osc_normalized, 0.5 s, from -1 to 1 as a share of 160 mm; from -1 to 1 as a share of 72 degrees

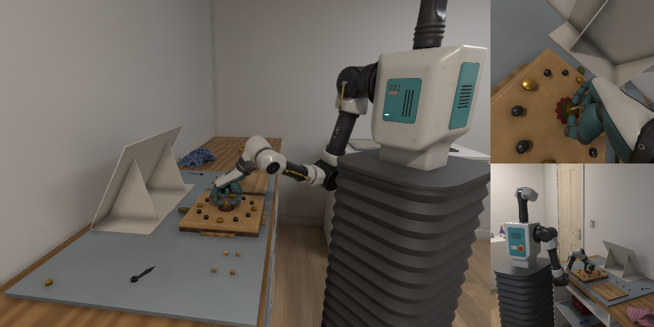R 409 -340 46, 0 0 -100, 79 -62 0, 11, tips 14 28 107, 19 64 108, 7 45 63, -10 43 56, -22 42 51. Base. Camera 775 398 434, -49 -82 -28, -86 51 0

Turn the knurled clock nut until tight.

[0.000, -0.001, 0.000, 0.002, 0.000, -0.011, 0.70, -0.048, -0.134, 0.060, -0.021, 0.132, 0.065, 0.000, 0.000, 0.000, 0.000, 0.000, 0.000, 0.000, 0.000, 0.000, 0.000, 0.000, 0.000]
